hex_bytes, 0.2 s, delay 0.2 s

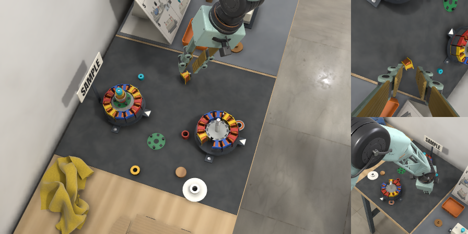R -4 1050 710, -38 92 5, -92 -37 -14, 35. Camera 1131, -4 89 45, 100 5 0

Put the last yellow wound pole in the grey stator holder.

80B81180886E7956EBCC9
